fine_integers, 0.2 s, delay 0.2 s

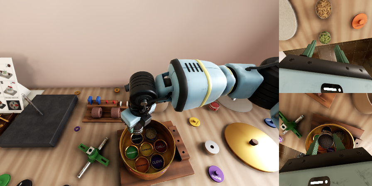R 413 12 143, 10 10 -99, 66 -75 -1, 48. L 214 785 93, 0 -1 -100, -38 -93 1, 62. Base. Head 0 44. Camera 167 0 553, 72 0 -69, 0 -100 0
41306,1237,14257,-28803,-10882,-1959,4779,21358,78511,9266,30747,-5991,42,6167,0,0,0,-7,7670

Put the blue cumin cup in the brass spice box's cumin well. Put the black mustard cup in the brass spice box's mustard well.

41301,1211,14265,-28803,-10883,-1954,3849,21348,78926,7634,30849,-6032,23,6167,6,11,1,5,7669
